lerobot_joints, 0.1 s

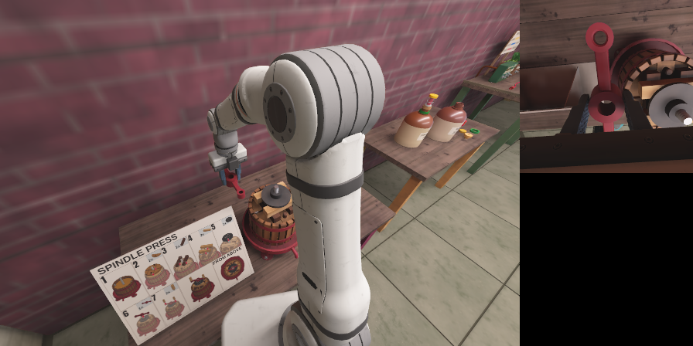R joints -20 15 109 0 56 -2, 503 162 343, 0 0 -100, 37 -93 0, 43. Torso joints 537. Base. Camera 6 137 833, 72 -11 -69, -15 -99 0
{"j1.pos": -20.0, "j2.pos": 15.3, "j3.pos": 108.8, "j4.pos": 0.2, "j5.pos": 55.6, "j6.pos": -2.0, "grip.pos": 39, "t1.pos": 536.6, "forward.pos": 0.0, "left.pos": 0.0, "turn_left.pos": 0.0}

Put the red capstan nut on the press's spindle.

{"j1.pos": -13.7, "j2.pos": 12.5, "j3.pos": 112.5, "j4.pos": -0.1, "j5.pos": 54.8, "j6.pos": -9.4, "grip.pos": 30, "t1.pos": 536.8, "forward.pos": 0.0, "left.pos": 0.0, "turn_left.pos": 0.0}
